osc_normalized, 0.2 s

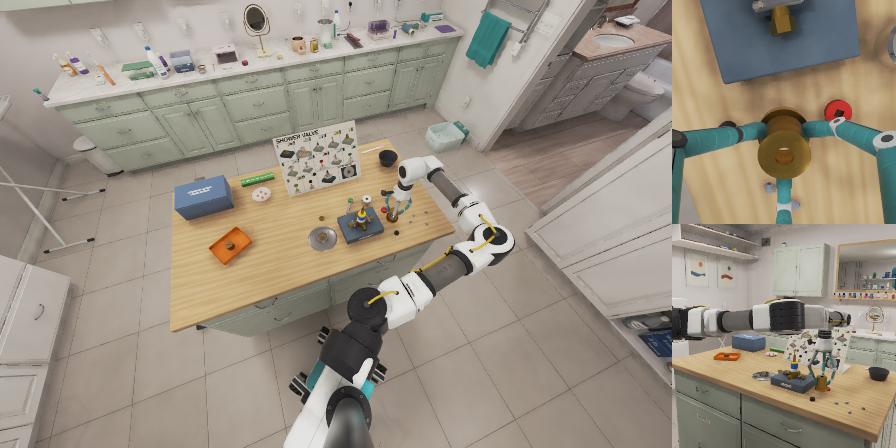R 135 -729 946, 1 0 -100, 17 -99 0, 38, tips 0 -25 198, 22 13 199, -23 13 199. Base. Head -59 58. Camera 54 -73 1838, 27 -45 -85, -85 -52 0

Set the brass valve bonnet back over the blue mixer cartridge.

[0.037, 0.035, 0.272, -0.004, 0.004, 0.167, 0.73, 0.000, 0.000, 0.000, 0.000, 0.000, 0.000, 0.000, 0.000, 0.000, 0.000, 0.000, 0.000, 0.000, 0.000]
